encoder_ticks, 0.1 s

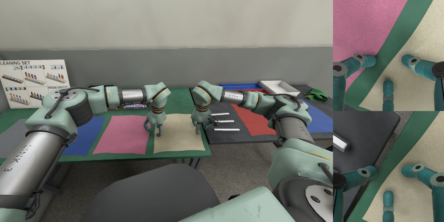R joints 75 57 -77 118 -144 126 118, 417 -316 17, -3 -13 -99, 24 96 -13, 45, tips 0 -29 147, 27 15 146, -27 15 146. L joints 93 -4 -101 80 -122 105 7, 477 -77 17, 4 14 -99, 72 -69 -7, 46, tips 0 31 147, 26 -15 147, -27 -16 146. Torso joints 266. Base. Head -17 43. Camera 104 -27 507, 70 -22 -68, -30 -96 0
2897,2701,1172,3393,406,3486,3396,45,0,-29,147,27,15,146,-27,15,146,3103,2001,897,2956,665,3242,2124,46,0,31,147,26,-15,147,-27,-16,146,266,0,0,2048,1852,2537

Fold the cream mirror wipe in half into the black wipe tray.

2896,2697,1170,3391,403,3486,3397,37,0,-24,146,24,14,146,-23,13,146,3101,1997,895,2952,665,3243,2124,37,0,26,147,22,-12,147,-23,-13,146,266,0,0,2048,1851,2537
